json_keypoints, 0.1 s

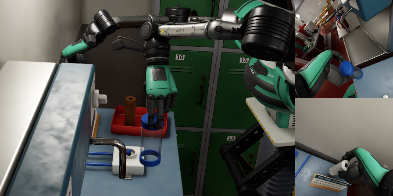R 658 -194 230, 0 0 -100, 96 -28 0, 28, tips 15 23 124, 24 65 126, 6 66 125, -10 42 57, -22 41 51. L 447 197 294, 0 0 -100, 3 -100 0, 49, tips 14 -15 124, 24 -78 125, 6 -79 125, -10 -43 56, -22 -42 51. Base. Camera 614 1205 885, -13 -88 -46, -99 12 5
{"right": {"points": [657.9, -193.6, 349.9, 634.9, -187.0, 229.9, 680.7, -200.1, 229.9], "thumb": [15.4, 23.0, 124.3], "index": [24.1, 65.2, 125.7], "middle": [6.3, 66.2, 125.3], "ring": [-10.3, 41.7, 56.6], "little": [-21.8, 41.4, 51.2]}, "left": {"points": [446.8, 197.5, 413.8, 447.4, 163.0, 293.9, 445.6, 231.7, 293.8], "thumb": [14.3, -15.1, 124.3], "index": [24.1, -78.5, 125.4], "middle": [5.7, -79.3, 125.5], "ring": [-10.2, -42.7, 56.1], "little": [-21.8, -41.8, 50.9]}, "base": [0.0, 0.0, 0.000]}

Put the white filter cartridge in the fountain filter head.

{"right": {"points": [620.2, -152.2, 349.5, 603.4, -150.7, 229.6, 636.2, -151.8, 229.5], "thumb": [16.3, 41.5, 119.4], "index": [22.9, 55.7, 122.6], "middle": [6.0, 56.4, 121.5], "ring": [-10.5, 41.7, 56.7], "little": [-21.4, 41.5, 51.0]}, "left": {"points": [446.3, 197.1, 414.5, 446.9, 170.2, 294.5, 445.4, 224.0, 294.5], "thumb": [18.9, -61.3, 107.2], "index": [20.1, -50.8, 117.6], "middle": [6.7, -56.2, 118.4], "ring": [-10.4, -43.0, 56.1], "little": [-21.2, -41.3, 51.7]}, "base": [0.0, 0.1, 0.000]}
